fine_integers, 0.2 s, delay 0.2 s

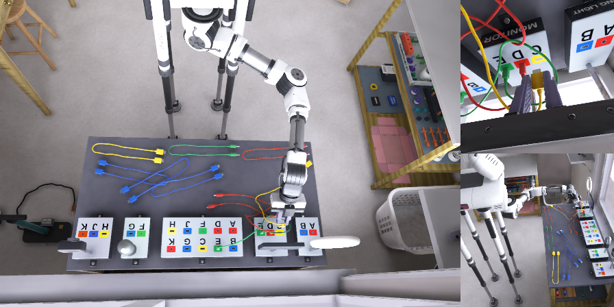R 867 256 896, 48 -2 -88, 10 99 3, 19. Base. Camera 1049 -59 1980, -38 13 -92, 9 99 10
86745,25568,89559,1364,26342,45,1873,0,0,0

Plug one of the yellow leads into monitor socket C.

87696,25767,86346,928,26046,-167,0,-1,21,1
